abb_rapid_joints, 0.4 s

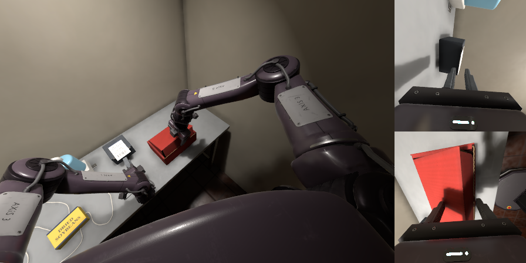R joints 91 20 -119 85 -48 -2 37, 544 -43 125, 18 19 -97, -86 -45 -25, 77. L joints 67 20 -138 86 -39 -103 101, 509 231 83, 92 38 -10, 6 12 99, 21. Torso joints 877. Base. Camera 127 -21 738, 56 -18 -81, -30 -95 0
T_ROB_R: MoveAbsJ [91.2,20.4,-118.6,84.8,-47.6,-1.6,37.2], vmax, fine, tool0;
T_ROB_R: g_MoveTo 76.9;
T_ROB_L: MoveAbsJ [66.9,20.2,-138.1,86.0,-39.1,-102.6,100.9], vmax, fine, tool0;
T_ROB_L: g_MoveTo 21.0;
Set_torso [876.6];
Set_base [0.0,0.0,0.0];

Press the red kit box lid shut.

T_ROB_R: MoveAbsJ [89.7,15.8,-120.6,78.0,-50.4,4.8,37.0], vmax, fine, tool0;
T_ROB_R: g_MoveTo 76.5;
T_ROB_L: MoveAbsJ [66.7,19.9,-138.0,85.4,-40.4,-102.8,98.5], vmax, fine, tool0;
Set_base [-0.2,-0.1,0.0];
